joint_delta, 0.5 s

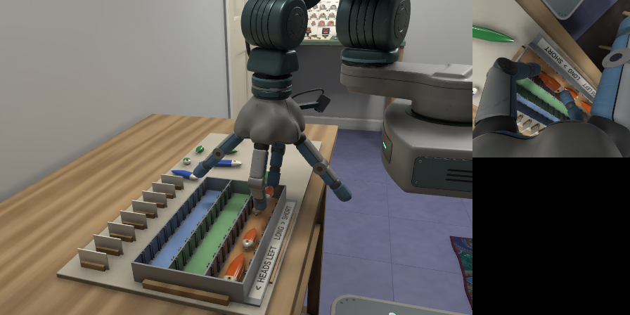R joints 23 -89 22 122 3 35 -23, 360 235 65, 4 0 -100, 4 100 0, 56, tips 0 -37 157, 122 0 140, 0 38 157, -121 0 141. Torso joints 572. Base. Camera 235 796 370, 28 -88 -39, -96 -29 -4

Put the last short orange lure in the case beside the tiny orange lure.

R497503538504499457497484t500502500i498500502m500498499r501500501 B500500500
